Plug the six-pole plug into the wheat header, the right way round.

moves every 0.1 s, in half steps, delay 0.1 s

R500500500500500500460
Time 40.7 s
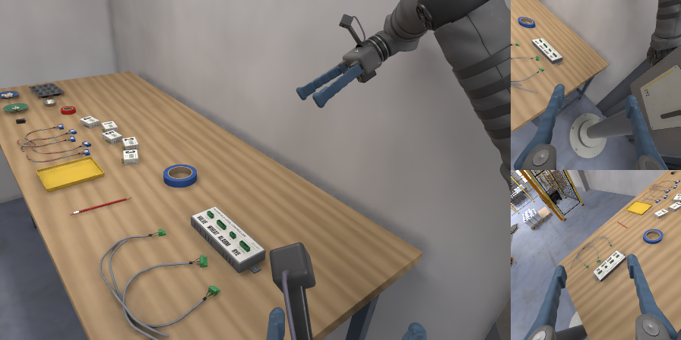C531 R532574454421556476487523596124e569512391 L526587312536553576593477472124e515614208

R492502500504498499460
R479508498513492496460
R452520489522486491500
R423536481530480486460
R404552471535476482473
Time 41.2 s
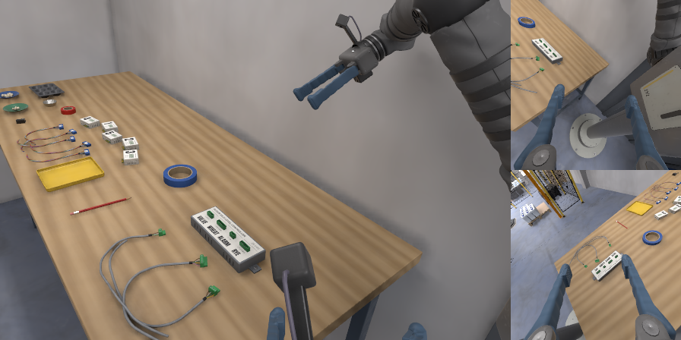C531 R529575454423559476484518597089e566514390 L526587312536554576593477472124e515614208

R394564464538474479500
R396574460538472476500
R402582457538472476500
R406588456535470476500
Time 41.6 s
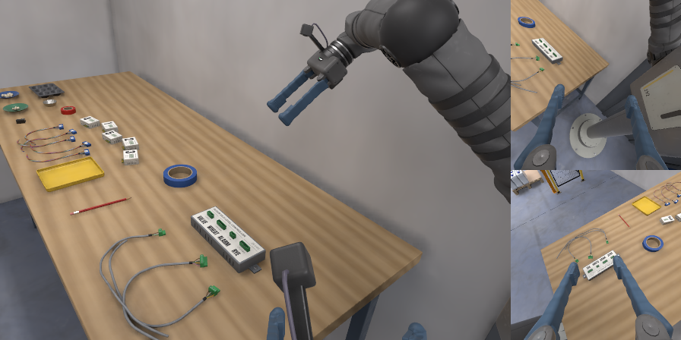C531 R513584449433571479472502596063e553524380 L526587312536554576593477472124e515614208

R412592453532468476500
R419596452532466476500
R423600451531466475500
R429604451529466476500
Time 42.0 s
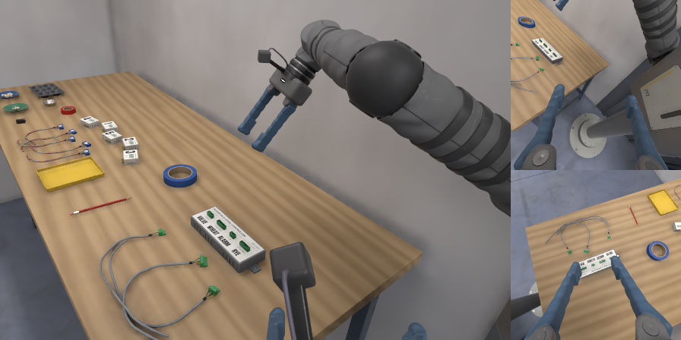C531 R497600441449585484452488587062e540543367 L526587312536554576593477472124e515614208

R433608453528464474500
R439612453525464474500
R443614455524462473500e480568466
R450618457524462473500e490542477
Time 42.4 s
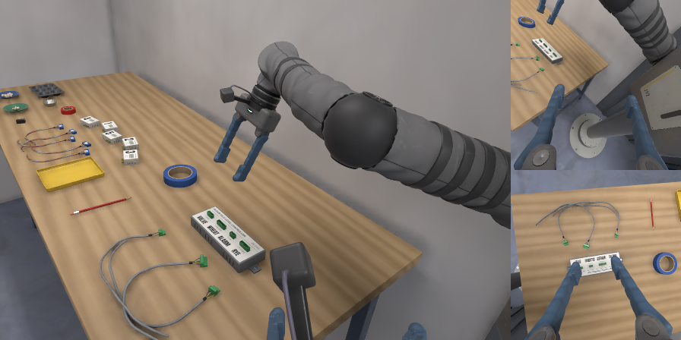C531 R488615434463592488436484575062e535554362 L526587312536554576593477472124e515614208

R457620458521462473500e494528487
R464622460520460471500e492540494
R469624463518460473500e487560498
R476616471517458474500e487570501
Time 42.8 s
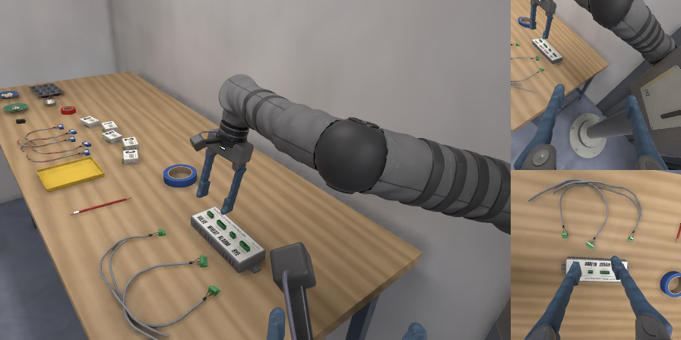C531 R479637427483598494418489556062e533563360 L526587312536554576593477472124e515614208

R484604477515458475500
R491580484511454479500
R495556488508452485500
R499536493505440490500
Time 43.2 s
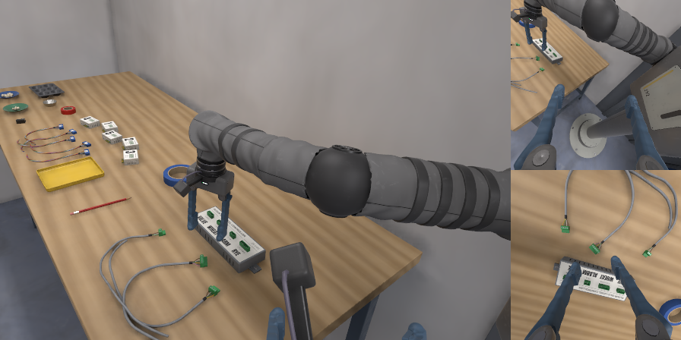C531 R477651423496600499407497537062e532572360 L526587312536554576593477472124e515614208

R500520497502426496500
R500510500501406499500
R500506500500386500500
R500506500500372500500
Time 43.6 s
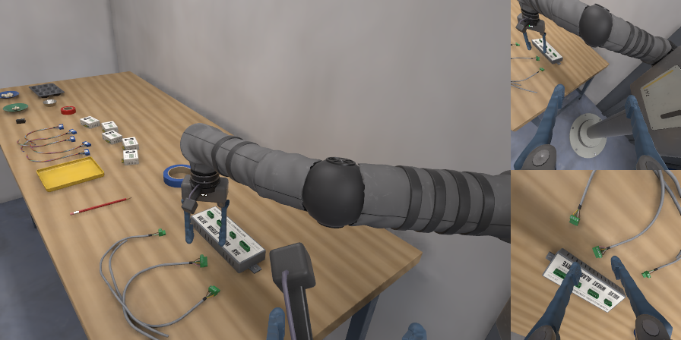C531 R477656422500600500400500492062e531577361 L526587312536553576593476472124e515614208

R500506500500364500500e500510497
R500506500500362500500e500508497
R500506500500360500500
R500504500500364500500
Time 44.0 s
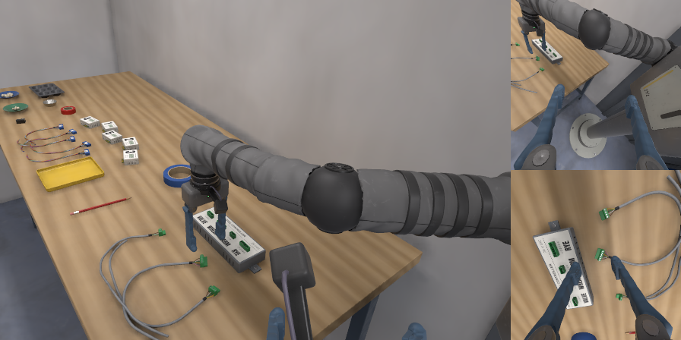C531 R477657422500600500425500434062e531578361 L526587312536553576593476472124e515614208

R500506500500370500500
R499506499500390500500
R501506499500414500500
R500504500500442500500
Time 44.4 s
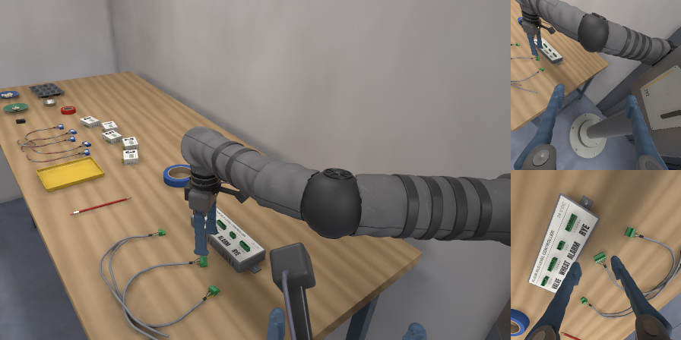C531 R477658422500600500488500401062e531581360 L526587312536553576593476472124e515614208

R500502500500466500500
R500502500500482500500
hold
hold
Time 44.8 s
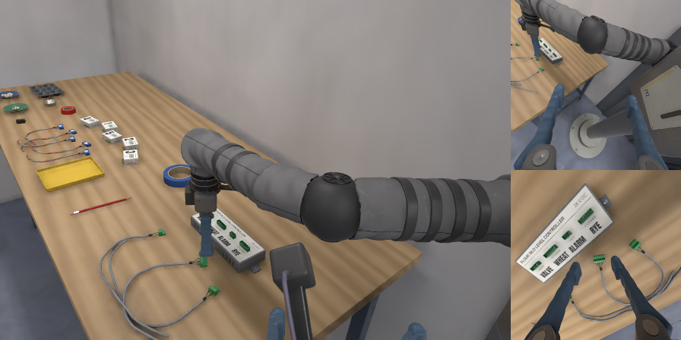C531 R477658422500600500514500401062e531582360 L526587312536553576593476472124e515614208

hold
hold
R500510497500500497487
R499520496500500494500
R499540493501500489500
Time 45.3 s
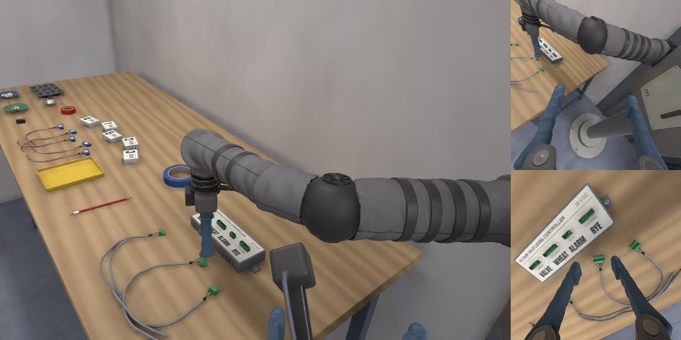C531 R477659422501600500515500401062e531582360 L526587312536553576593476472124e515614208

R499554490502500485500
R500556492502500485500
R499550493502500487500
R499536496
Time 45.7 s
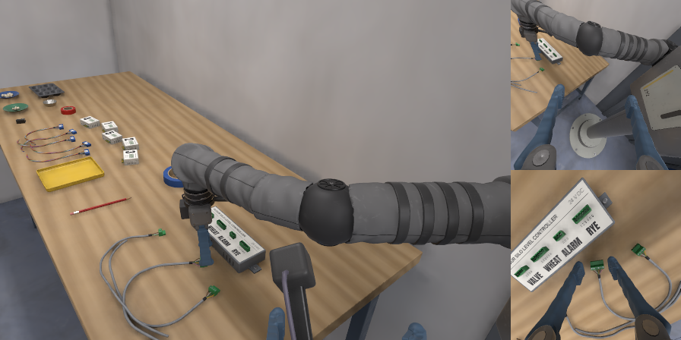C531 R477668421509600501515500401049e531588365 L526587312536553576593477472124e515614208

R499524499
hold
hold
hold
